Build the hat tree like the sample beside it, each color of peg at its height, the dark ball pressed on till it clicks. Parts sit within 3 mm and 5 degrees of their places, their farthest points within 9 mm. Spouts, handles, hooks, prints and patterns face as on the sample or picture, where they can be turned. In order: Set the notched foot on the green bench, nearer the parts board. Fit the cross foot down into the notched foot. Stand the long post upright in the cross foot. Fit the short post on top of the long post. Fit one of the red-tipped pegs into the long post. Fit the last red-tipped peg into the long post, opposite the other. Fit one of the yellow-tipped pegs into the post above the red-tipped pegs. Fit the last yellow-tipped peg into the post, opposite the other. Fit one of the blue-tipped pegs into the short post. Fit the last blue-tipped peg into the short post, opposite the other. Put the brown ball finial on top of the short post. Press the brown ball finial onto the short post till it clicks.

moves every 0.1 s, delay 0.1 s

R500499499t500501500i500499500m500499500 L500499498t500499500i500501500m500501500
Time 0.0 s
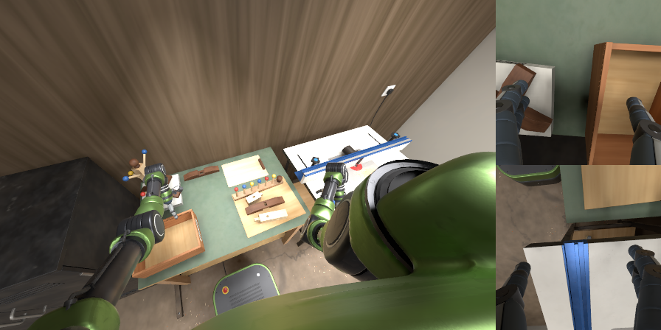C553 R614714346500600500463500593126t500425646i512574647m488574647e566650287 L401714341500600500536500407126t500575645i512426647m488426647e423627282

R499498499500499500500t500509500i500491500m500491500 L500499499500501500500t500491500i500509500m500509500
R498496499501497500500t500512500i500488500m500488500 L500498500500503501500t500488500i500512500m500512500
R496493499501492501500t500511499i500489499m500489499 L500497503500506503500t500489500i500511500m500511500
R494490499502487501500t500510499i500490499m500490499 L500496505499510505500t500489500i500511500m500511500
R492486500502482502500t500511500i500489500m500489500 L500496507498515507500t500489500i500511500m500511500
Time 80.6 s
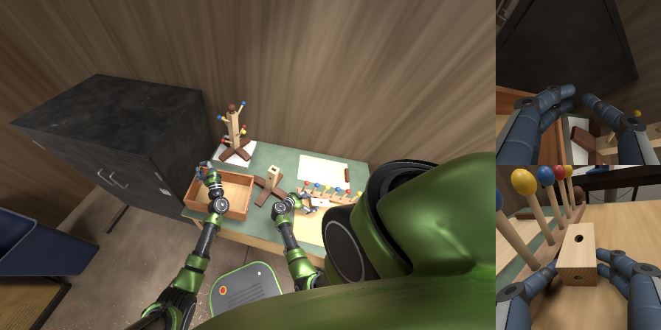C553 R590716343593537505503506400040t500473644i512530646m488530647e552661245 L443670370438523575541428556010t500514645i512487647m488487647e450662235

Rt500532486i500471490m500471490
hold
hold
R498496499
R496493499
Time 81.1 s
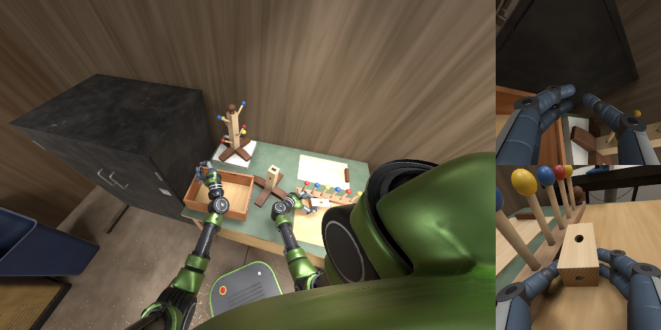C553 R590716343593537505503506400039t500474644i512530646m488530646e552661245 L443670370438523575541428556010t500514645i512487647m488487647e450662235

R491487499
R487481498
R481474497501500502500
R477470496502501504500
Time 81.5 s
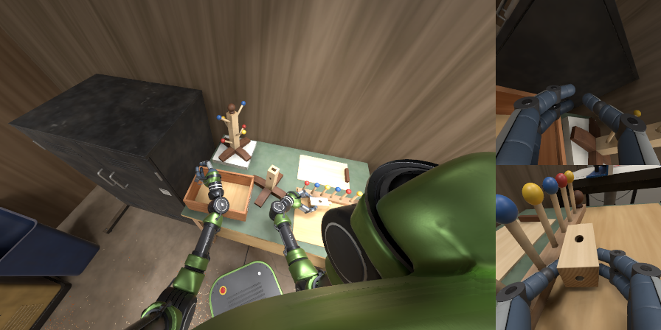C553 R586710343592538506503506400039t500474644i512530646m488530646e554660243 L443671370438523575541428556010t500514645i512487647m488487647e450662235

R475469495503502509500
R474469494504504513500
R473470496506505517500
R473471498507506520500
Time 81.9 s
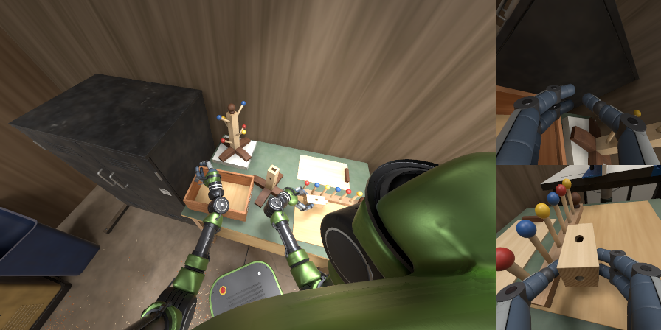C553 R578701342588548505500510400039t500474644i512530646m488530646e556660241 L443670370438523575541428556010t500514645i512487647m488487647e450662235

R475470502507506521500
R476468505507507522500
R477466509508507522500
R477464511508507523500
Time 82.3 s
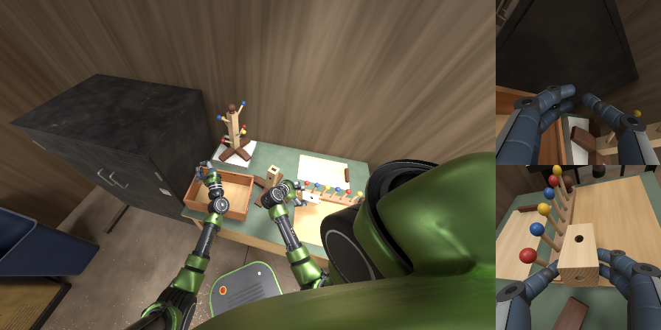C553 R568687344573568503488517402039t500474644i512530646m488530646e554656243 L442666373439523576542428556010t500514645i512487647m488487647e447657238

R478462513508507522500
R478460515508507522500
R479458516508507522500
R479457518508506522500
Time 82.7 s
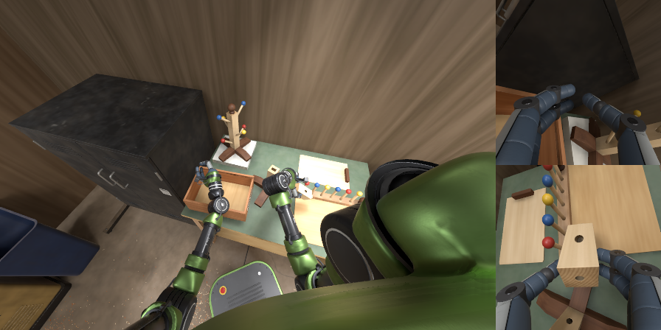C553 R561679348553585505476521405039t500474644i512530646m488530646e554661248 L443670370438523575541428556010t500514645i512487647m488487647e450662235

R479455519508506522500t500530488
R479454519508506522500
R479452519508506522500
R478452520509506523500
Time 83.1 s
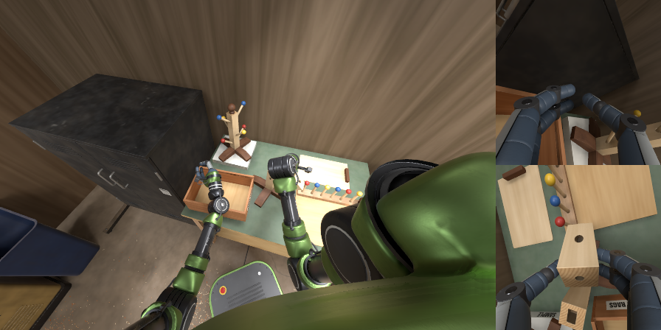C553 R552662355526596512461521410039t500474644i512530646m488530646e549663265 L443671370438523575541428556010t500514645i512487647m488487647e450662235

R478453519508506523500
R477455519508507523500
R477461518508507522500
R477468517508506522500
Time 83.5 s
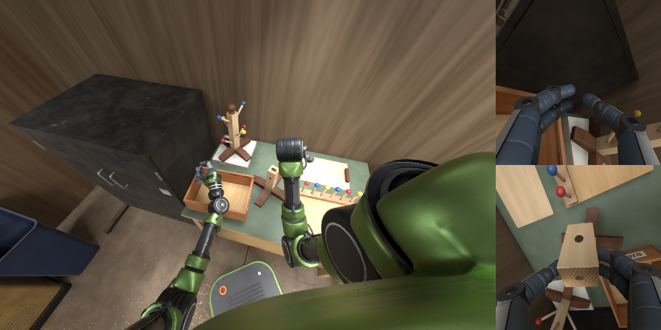C553 R544647362500598520449518416039t500474644i512530646m488530646e546661280 L444671370438523575541428556010t500514645i512487647m488487647e450662235

R479480513506506521500
R482491510505505519500
R487501507504504515500
R491507504503503511500
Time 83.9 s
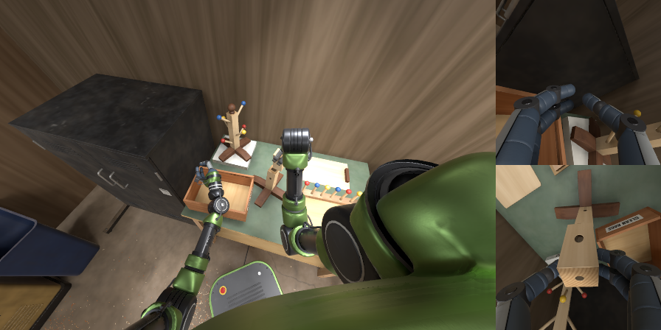C553 R537643367480594527441510420039t500474644i512530646m488530646e546660285 L444670370438523575541428556010t500514645i512487647m488487647e450662235

R495508501
R497507500501501503500
hold
hold
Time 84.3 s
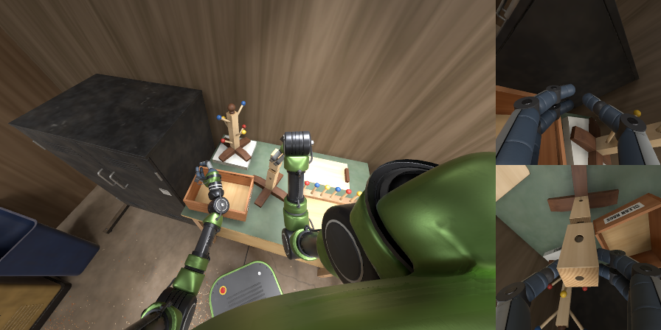C553 R536646368475593528439508421039t500474644i512530646m488530646e547660282 L443670370438523575541428556010t500514645i512487647m488487647e450662235

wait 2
R500500499
R499501500
R499502500
R499502500
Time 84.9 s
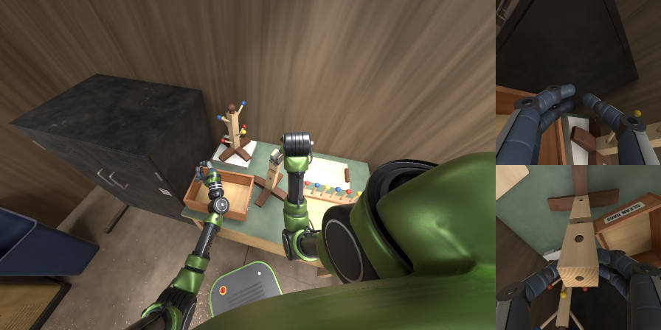C553 R536646368475592529439508421039t500474644i512530646m488530646e547661281 L444670370438523575541428556010t500514645i512487647m488487647e450662235

R499503500
R499504500
R499505499
R500505498
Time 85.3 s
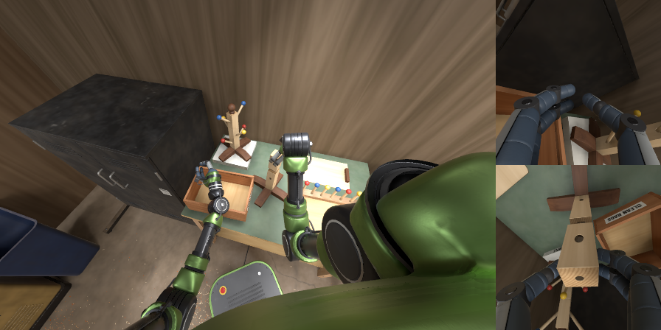C553 R535648368475592529439508421039t500474644i512530646m488530646e547661280 L444670370438523575541428556010t500514645i512487647m488487647e450662235

R500506498
R500507499
R500508499
R500509499500500500500
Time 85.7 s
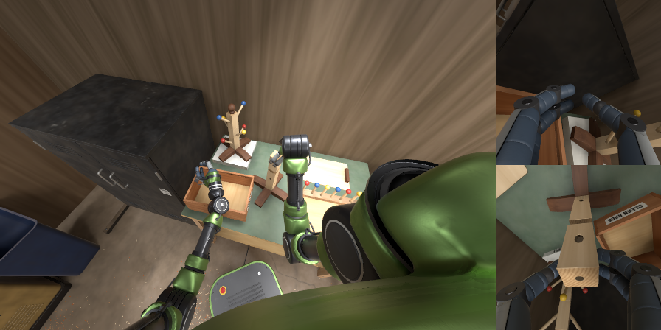C553 R534645370475592529438508422039t500474644i512529646m488530646e545657280 L442666372439523576542428556010t500514645i512487647m488487647e447657238

R499510499
R499511499
R500512500
R500512500
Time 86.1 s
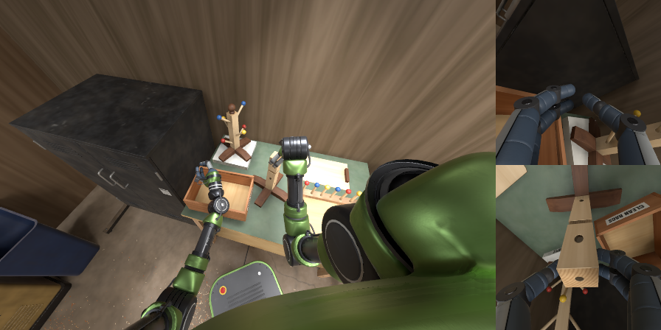C553 R534647370475592530438508422039t500474644i512529646m488529646e545657278 L442666373439523576542428556010t500514645i512487647m488487647e447657238

R500512499
R500512499
R500511499
hold
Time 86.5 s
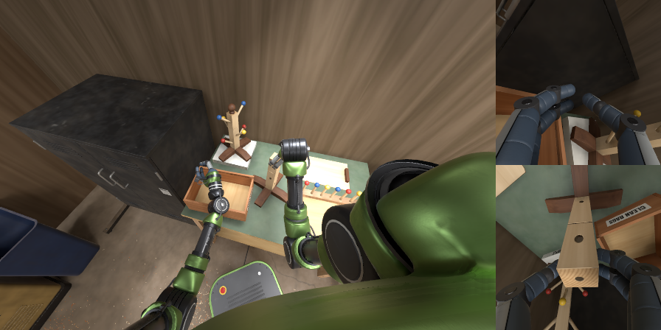C553 R534649370475592530438508422039t500474644i512529646m488529646e545657277 L442666373439523576542428556010t500514645i512487647m488487647e447657238

hold
Rt500532486i500473491m500473491
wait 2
R500504499500500500500t500517495i500486497m500486497
R500500499t500499500i500499500m500499500
R500499499t500499500i500501500m500501500
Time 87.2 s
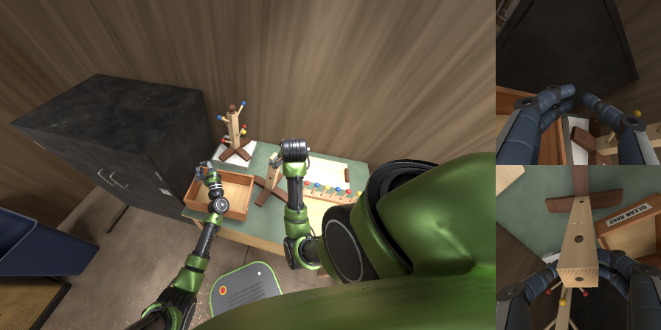C553 R534649370475592530438509422040t500473644i512530646m488530646e545657277 L442666373439523576542428556010t500514645i512487647m488487647e447657238

Rt500498500i500502500m500503500
Rt500498500i500504500m500504500
Rt500497500
hold
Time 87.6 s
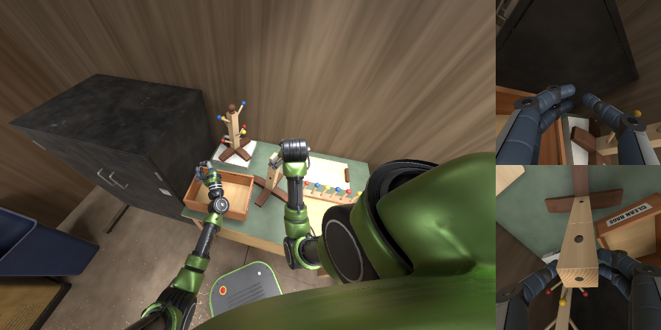C553 R535653368475592530439508421046t500470644i512533646m488533646e548662275 L443670370438523575541428556010t500514645i512487647m488487647e450662235

R499499498t500497500
Rt500497501
Rt500497501
R501497498
R502492497
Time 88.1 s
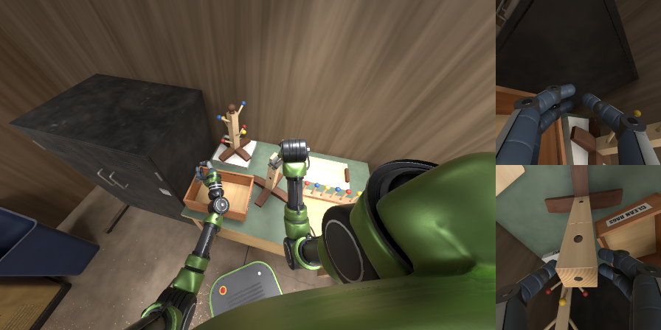C553 R535653368475592530439509421051t500466645i512534646m488534646e548662275 L444670370438523575541428556010t500514645i512487647m488487647e450662235

R504484496
R506476495
R506473495
R505477495
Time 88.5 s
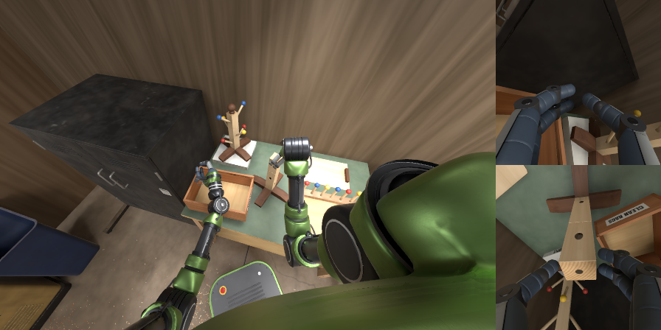C553 R537648367475592530439509421052t500465645i512534646m488534646e547661279 L444670370438523575541428556010t500514645i512487647m488487647e450662235

R503484496
hold
R501496498
hold
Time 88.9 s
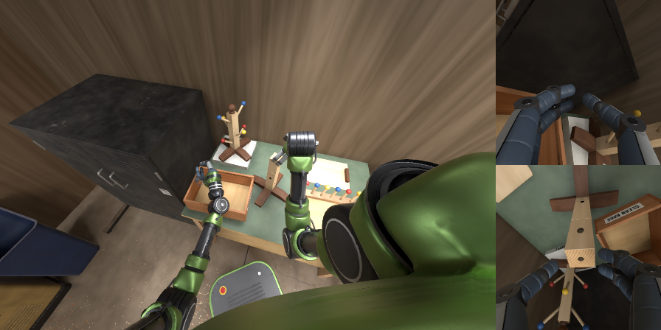C553 R538643366475592530439509421052t500465645i512534646m488534646e547660282 L444670370438523575541428556010t500514645i512487647m488487647e450662235

hold
hold
R504497500t500505500i500495500m500495500 L505500498500501500500
R510496501 L511501497500502501500
R522496503 L523503495499504501500
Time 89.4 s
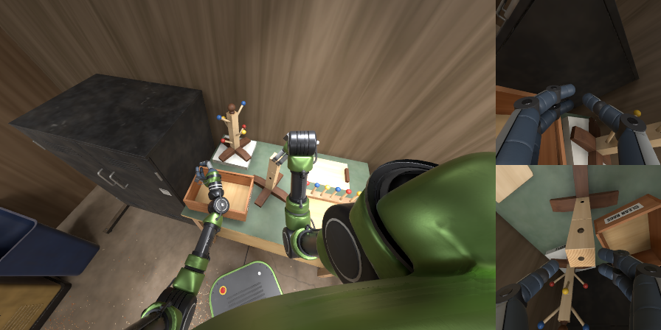C553 R539642367475592530439509421048t500467645i512532646m488532646e547660283 L444671370438523575541428556010t500514645i512487647m488487647e450662235

R533499503501501499500t500504500i500496500m500495500 L534504494499506502500
R544508501502502499500i500498500m500498500 L548506491498509503500
R550518497503503499500t500513497i500490498m500490498 L558507490498511504500
R551531492504503498500t500503500i500498500m500498500 L565508488497513504500
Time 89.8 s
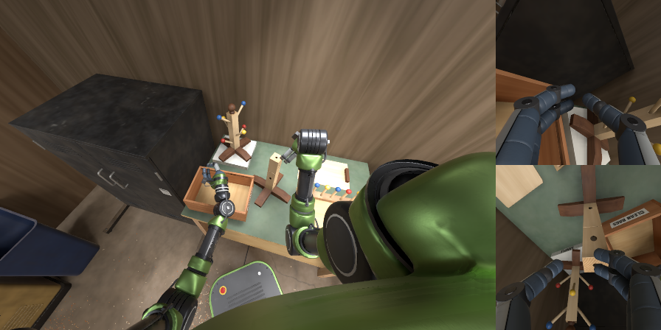C553 R548639368475592531438509422040t500471645i512528646m488528646e549657283 L454669369443523579546430554010t500514645i512487647m488487647e450658234

R549541487506503497500t500511497i500491498m500491498 L567508487497513504500
R545549484506503497500t500495502i500502501m500502501 L568509487497514504500
R541553482507504497500m500503501 L568509486497514504500
R537555482507504497500t500493502 L567510486497514504500
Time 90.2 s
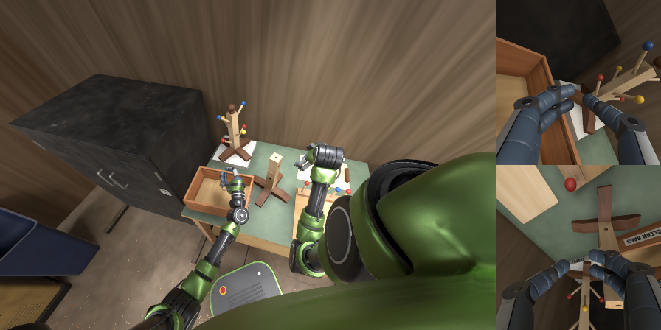C553 R567658365479590537436516425028t500478644i512523646m488523646e549663262 L480675365455523586559435548010t500514645i512487647m488487647e453662234

R534555483507504497500 L566511486497514504500
R527549486506504497500 L564515485496513504500
R520541490505503498500 L561521484495513504500
R512529494 L556531485493512505500
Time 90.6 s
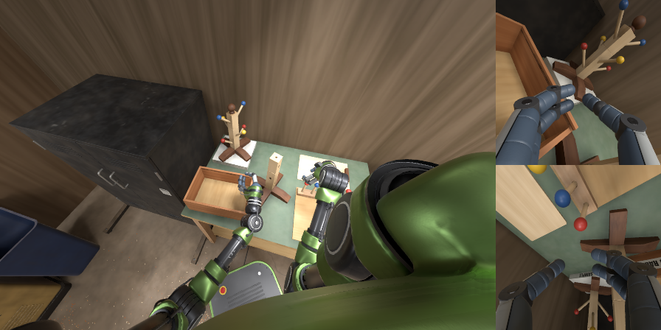C553 R577672361484588545432523430035t500473646i512525646m488526646e540657250 L502676362469525592569440540010t500514645i512487647m488487647e455657238

R506519497502501499500 L549539487491511505500
R502510499 L540545491489508505500
R500504499 L531547494489505504500
L522542497490502503500
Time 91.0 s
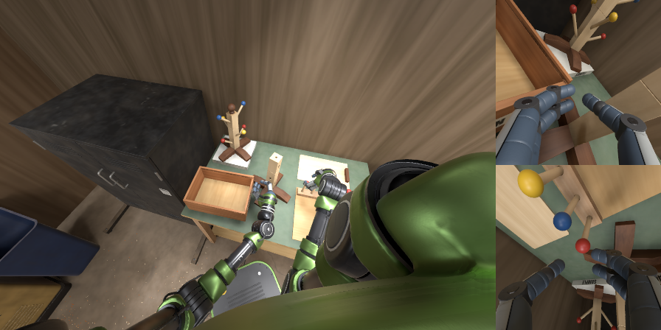C553 R580679360485587547432525431035t500473646i512525646m488526646e539657248 L519690358478533592577448537010t500514645i512487647m488487647e461655242

L513534499492501502500
L507522500494500501500
L503513500
hold
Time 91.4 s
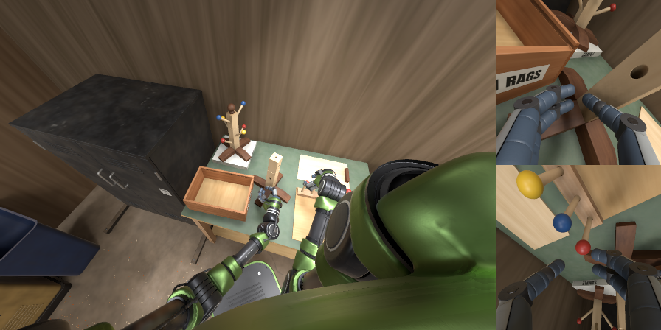C553 R581683359484587547432525431035t500473646i512525646m488526646e541661246 L525705357477539589578454541010t500514645i512487647m488487647e468658243

L500502499
hold
hold
hold
R500503500 L499501499
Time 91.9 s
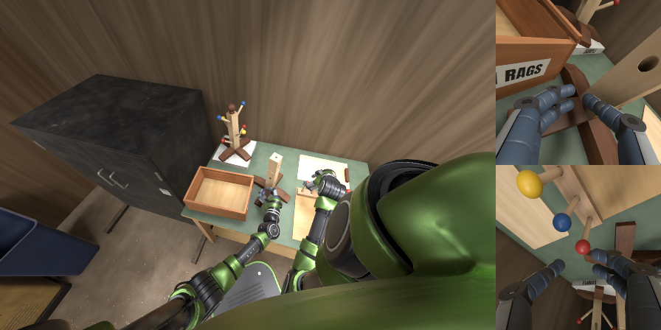C553 R581683359484587547432525431035t500473646i512525646m488526646e541661246 L525707357477541588578454542010t500514645i512487647m488487647e468657244

R499508500 L499504499
R498515502 L499507499
R498520503 L500509499
R498520504 L500509499
